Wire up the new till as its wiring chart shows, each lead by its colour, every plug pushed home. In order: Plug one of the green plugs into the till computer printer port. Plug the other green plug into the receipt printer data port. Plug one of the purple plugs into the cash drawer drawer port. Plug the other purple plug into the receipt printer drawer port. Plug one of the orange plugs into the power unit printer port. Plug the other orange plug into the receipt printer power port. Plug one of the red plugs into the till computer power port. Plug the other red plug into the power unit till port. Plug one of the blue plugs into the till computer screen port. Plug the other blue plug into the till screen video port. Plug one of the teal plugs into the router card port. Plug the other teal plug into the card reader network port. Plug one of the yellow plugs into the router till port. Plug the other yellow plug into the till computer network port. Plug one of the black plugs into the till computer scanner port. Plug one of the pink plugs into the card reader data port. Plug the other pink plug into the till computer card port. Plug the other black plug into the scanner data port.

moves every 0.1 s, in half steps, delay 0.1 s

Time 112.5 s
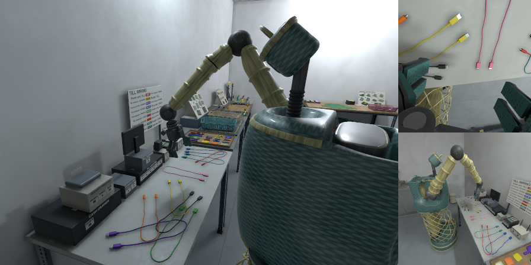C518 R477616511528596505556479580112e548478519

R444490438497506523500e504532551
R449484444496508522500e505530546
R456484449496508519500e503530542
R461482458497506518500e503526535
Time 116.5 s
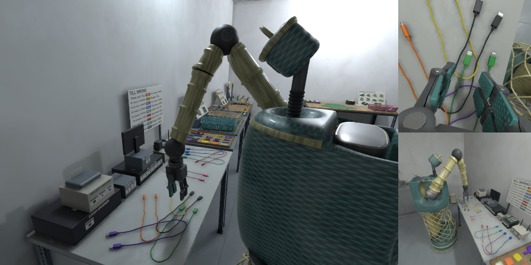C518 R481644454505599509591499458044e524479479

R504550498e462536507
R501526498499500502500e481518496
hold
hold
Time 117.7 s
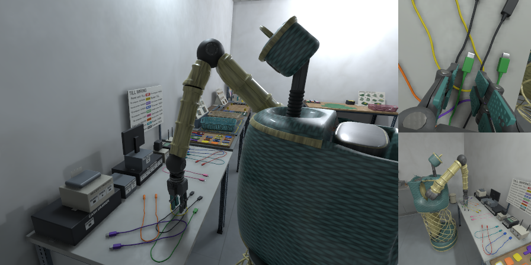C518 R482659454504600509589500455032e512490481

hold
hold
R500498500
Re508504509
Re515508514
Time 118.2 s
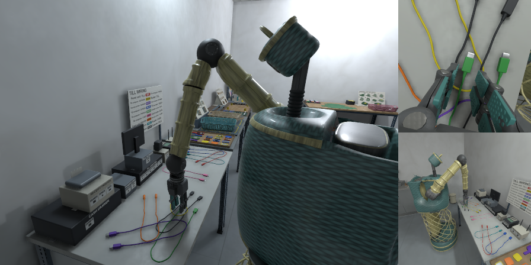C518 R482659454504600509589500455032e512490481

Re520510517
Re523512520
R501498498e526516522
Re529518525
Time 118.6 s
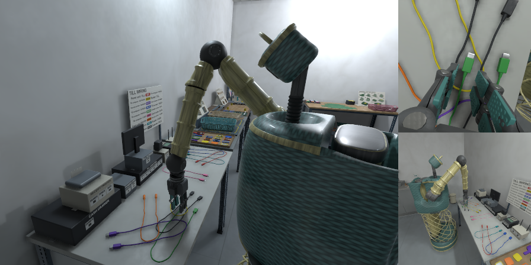C518 R481659454504600509589500455032e516492484

Re530520523
Re530522523
Re529522525
R500500500e529522522
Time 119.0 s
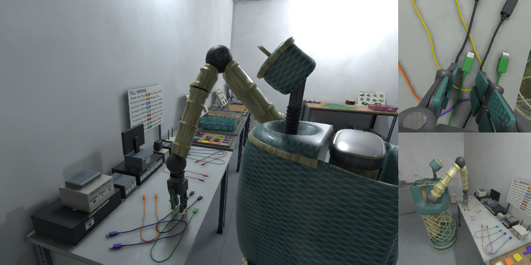C518 R482659454504600509589500455032e523496489

Re526522519
R500502500e522520517
Re518516513
Re514514511
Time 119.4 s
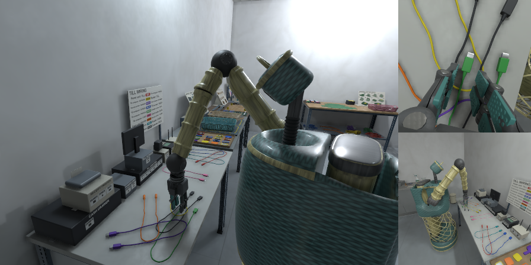C518 R482659454504600509589500455032e529501493

hold
hold
hold
hold
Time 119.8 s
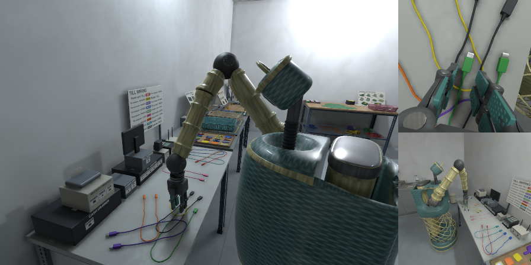C518 R482659454504600509589500455032e531502494

hold
R500510503493502502500e505504506
R501520506488502506500e504506508
R499524504e495504494
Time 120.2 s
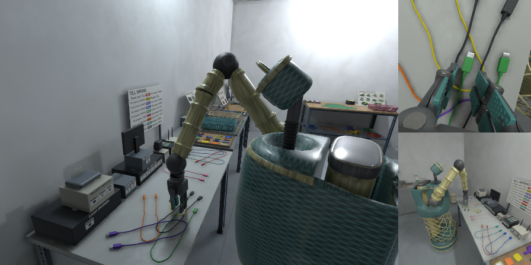C518 R481660454504600507589500454032e531503495

R500524500e484502478
R500516497500500500500e487502480
R500506500
R502508501498500499468
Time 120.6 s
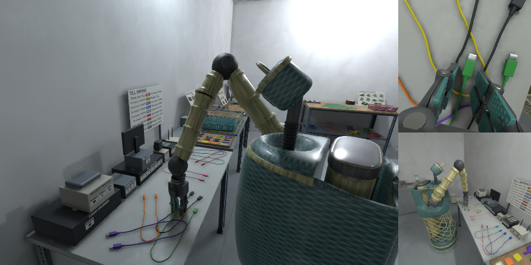C518 R481664455501600503589500454032e530503492

hold
hold
R504506498
hold
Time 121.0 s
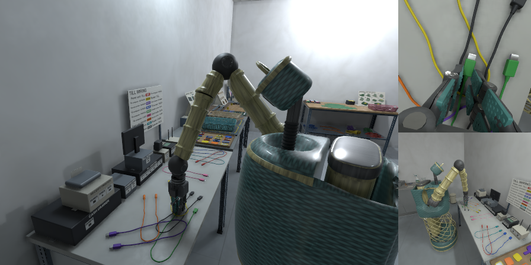C518 R481664455501600503589500454016e530503492

hold
hold
hold
R503490500e507490490
R502468497501498498500e526476479
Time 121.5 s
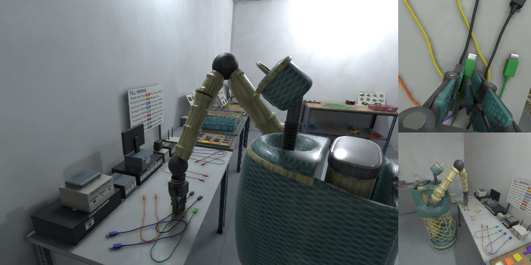C518 R481664455501600503589500454016e530503492

R497432490501494498500e550458477
R492402481504488498500e566454495
R486380472504482498500e570460518
R481374468504478498500e566468525
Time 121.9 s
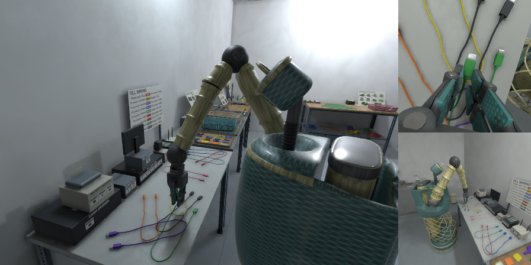C518 R480647452502600505591501460016e539495489

R478370466505476496500e559474527
R479370464505476496500e549486535
R481368468507478498500e545488527
R483368472508478496500e543484510
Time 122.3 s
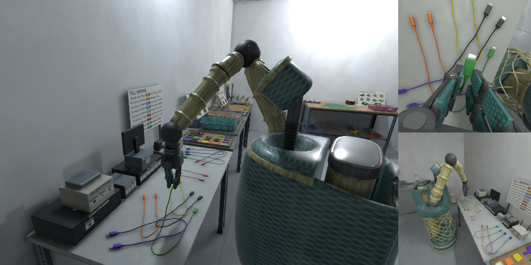C518 R476619445502600509597501476016e553489494

R485366474510478497500e538482496
R484364475511480498500e537480488
R487364480511482498500e534482485
R490366483514482498500e516498509
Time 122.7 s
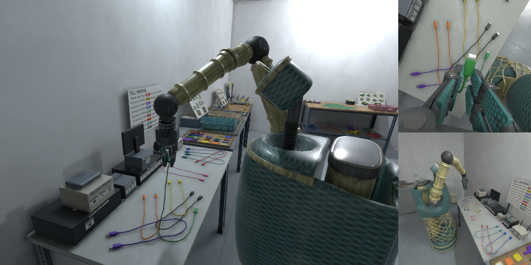C518 R473590440501599516600501492016e562485494

R490366483516482499500e506502512
R488366486516482499500e503500502
R491364488516484499500e511492486
R493368490514484501500e516486472
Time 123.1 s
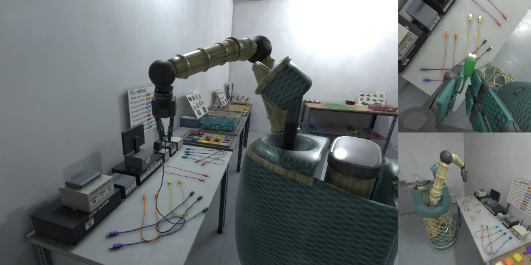C518 R471561437498597526600500506016e565485495

R493376490512486501500e516486469
R496384492509490502500e513488472
R496394495506492499500e510492477
R498404499503494500500e507494480
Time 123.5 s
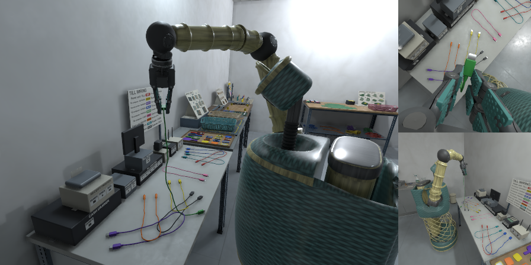C518 R470535435495594532599500515016e568482490

R500410500503496500500e506494482
R500412500502496501500e503494482
R500412500e500496480
R499414502502498501500e497496478
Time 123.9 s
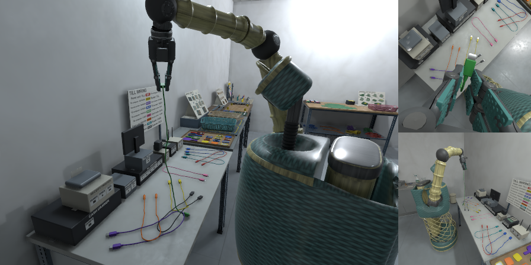C518 R470516435493594533598500519016e570481486

R499414502503496500500e495496476
R500416500e494496475
R500432500500498500500e494498478
R500452500e495500484
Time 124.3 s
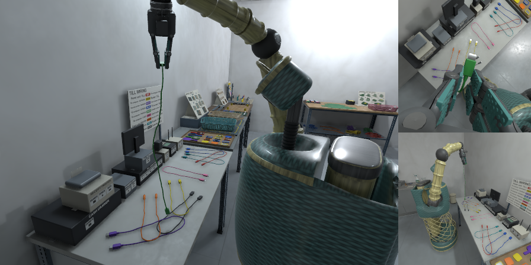C518 R470498435493594533598500521016e569480481

R500476503
R499492502
hold
hold
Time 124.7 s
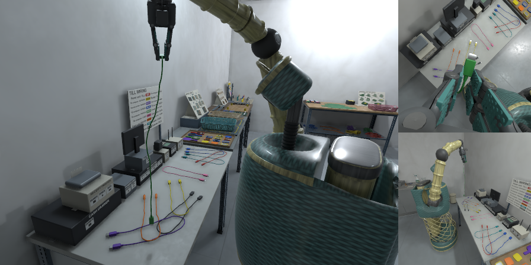C518 R470493435493594533598500521016e568480479

R497514508
R494532518
R490554533
R487568543e504510551
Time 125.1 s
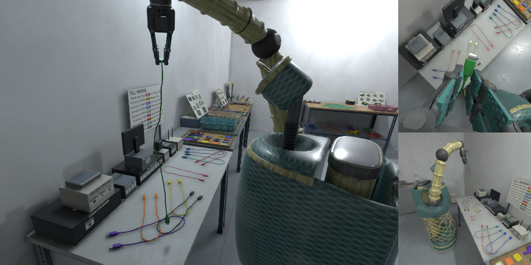C518 R469498437493594533598500521016e568480481

R488574546e502512557
R485570549e502512554
R484556558e503512550
R481540571e501516551
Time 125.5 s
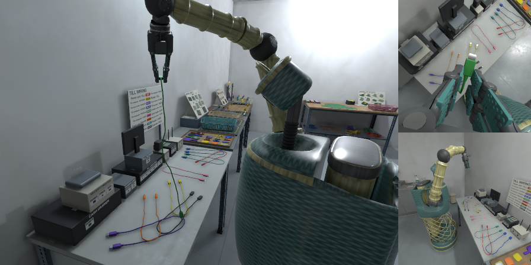C518 R466514448493594533598500521016e569482492

R478522589e500518553
R473510602e499520554
R471506608e496522555
R471514608e497522553
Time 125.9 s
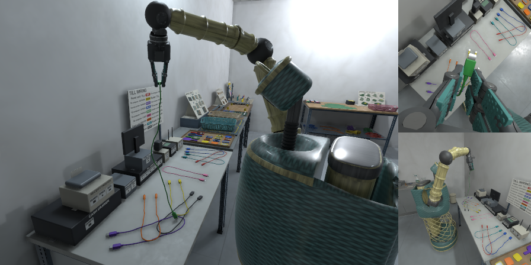C518 R460518468493594532598500521016e569486503

R475534602e500524553
R481554591e503524555
R489578574e505526556
R494596561e508528556
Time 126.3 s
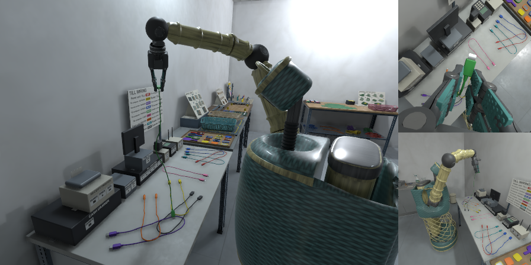C518 R456527489493594533598500521016e569491516

R499610552500496500500e507532558
R499618547498494499500e505534559
R503626542496492499500e503538562
R505628536493490500500e503544565
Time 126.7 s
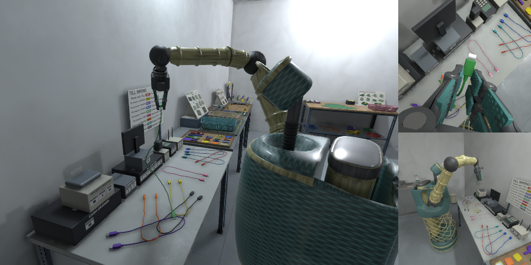C518 R455552501492594532597500524016e570498528

R507630528491484498500e500552566
R509632522490480497500e498556566
R510634520488478496500e496560565
R511634518489478494500e492564564
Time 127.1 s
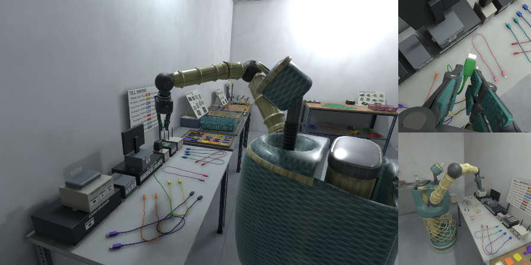C518 R457581507490596525593500536016e570509542

R510634517489478494500e488568562
R508634516489476494500e489568557
R505632516489474494500e485572554
R498630519491468496500e480576550
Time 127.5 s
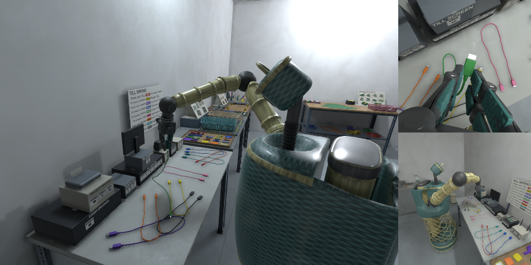C518 R459610511491598516586500552016e568523555

R480620523492458497500e470578543
R463612525495448496500e463580535
R447600527498438499500e457580527
R437592527500436500500e453578522
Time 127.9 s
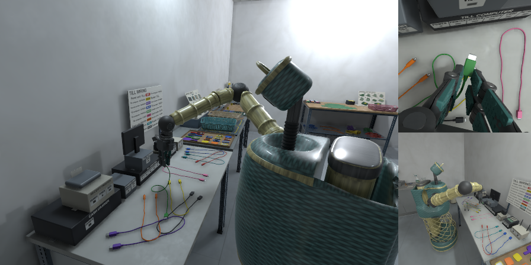C518 R453636516491599507563500577016e561540564

R439582524502446501500e455568513
R450574520502460501500e461558508
R465556513500478503500
R475536506500492503500
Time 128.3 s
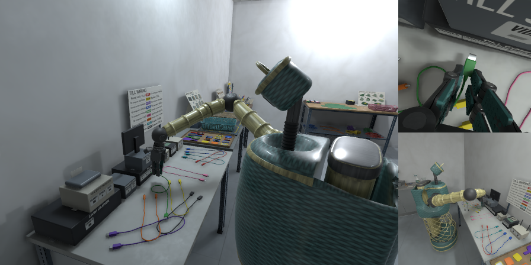C518 R442654520489599503532500595016e552555568

R487516500
hold
R500498500
hold
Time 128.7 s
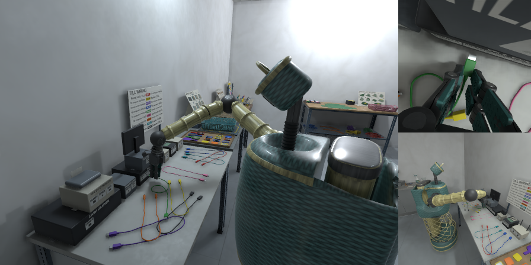C518 R439657521488599503530500595016e549558567

hold
R497498500
R495496504
R492496507
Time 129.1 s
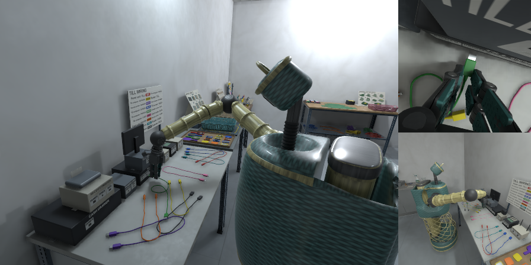C518 R439657521488599503530500595016e549558567

R491496506
R489498504
R488500503
R485500504
